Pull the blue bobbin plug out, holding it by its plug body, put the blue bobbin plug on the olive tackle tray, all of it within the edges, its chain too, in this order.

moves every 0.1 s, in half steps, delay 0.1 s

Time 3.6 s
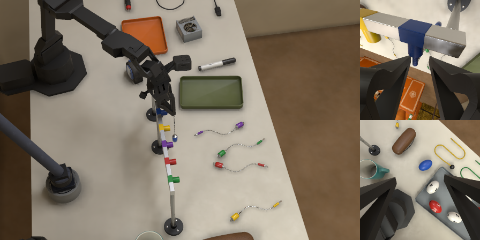C553 R506812380541587528575485436066 L495838510545586476494530595025

hold
L504480493498500496495
L503472484495500496500
L501468483
L500466482
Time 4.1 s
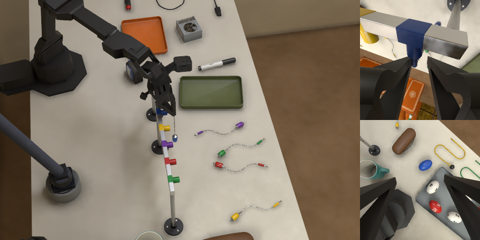C553 R506812380541587528575485436066 L496838509545586476494530595020

hold
hold
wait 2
L502476491495500496480
hold
hold
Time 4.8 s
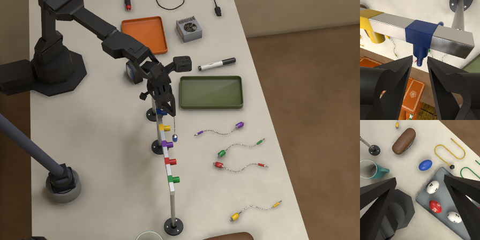C553 R506812380541587528575485436066 L496837508545586476494530595017

hold
L501476493
hold
hold
hold
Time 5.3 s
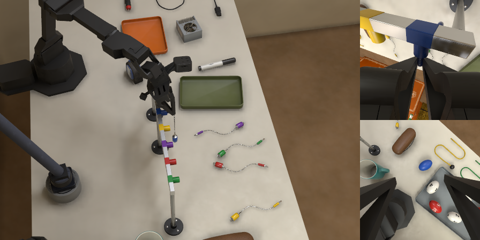C553 R506812380541587528575485436066 L496837508545586476494530595005

hold
L516476509497496495500
L532478524497494495500
L546476539495490493500
L555476550497488492500
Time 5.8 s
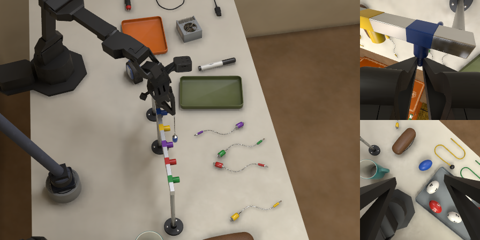C553 R506812380541587528575485436066 L496837508545586476494530595005

L563474556497486492500
L570472560
L577472561
L579470562
L571470558
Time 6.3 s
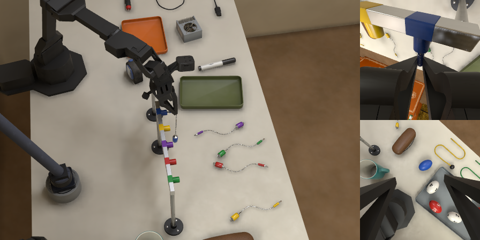C553 R506812380541587528575485436066 L500837511546586476492531595006

L542472528
L517472499
hold
hold
L505474497
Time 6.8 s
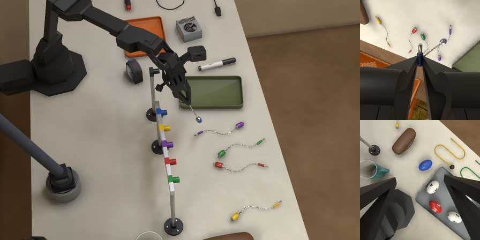C553 R506812380541587528575485436066 L507837517547585479488530594006

hold
hold
hold
hold
hold
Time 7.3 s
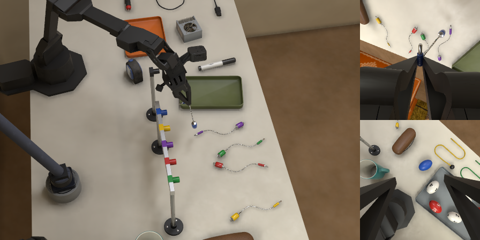C553 R506812380541587528575485436066 L507837517547585479488530594006

hold
hold
hold
hold
hold
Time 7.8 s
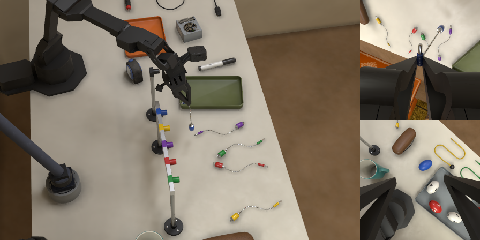C553 R506812380541587528575485436066 L507837517547585479488531594006

hold
hold
hold
hold
hold
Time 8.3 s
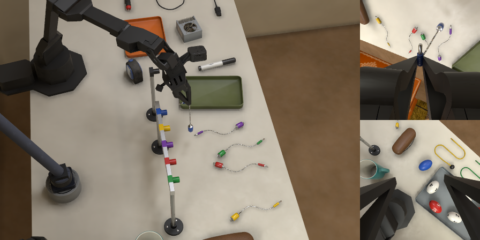C553 R506812380541587528575485436066 L507837517547585479488531594006

hold
hold
hold
hold
hold
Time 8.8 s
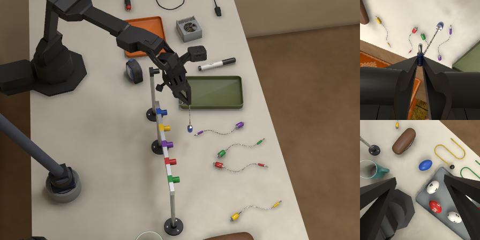C553 R506812380541587528575485436066 L507837517547585479488531594006

L512472505498502493500
L520470514500504494500
L531470529501506493500
L543472545504506493500
L556472564505508491500
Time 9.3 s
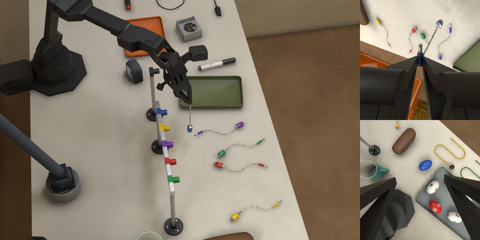C553 R506812380541587528575485436066 L508836518547585478491529595006

L567474576508510491500
L575476591509512489500
L582480601509512489500
L584482608512514489500
L584482611512514489500
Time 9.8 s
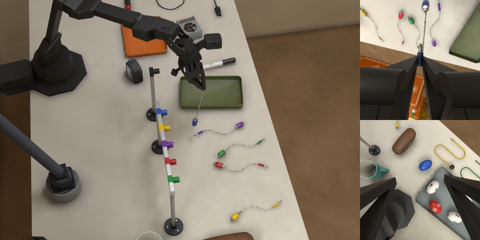C553 R506812380541587528575485436066 L520836532548586481500522598006

L582482610512514489500
L577482607512514489500
L570482599509514489500
L562482590509512489500
L556480576506510490500
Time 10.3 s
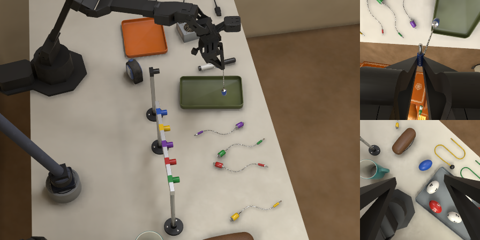C553 R506812380541587528575485436066 L534838553549586484511511599006

L546478563506508490500
L535476545505506491500
L524474531502506491500
L516472519501504493500
hold
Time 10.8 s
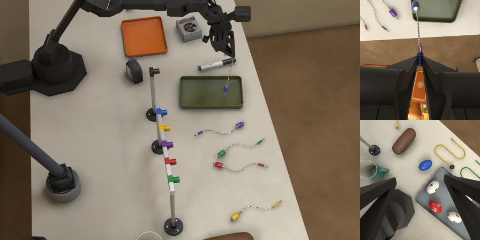C553 R506812380541587528575485436066 L542840566550586486517506598006

hold
hold
hold
hold
hold
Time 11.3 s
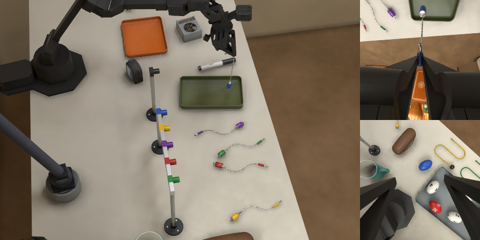C553 R506812380541587528575485436066 L543840566549586486518506598006

hold
hold
hold
hold
hold
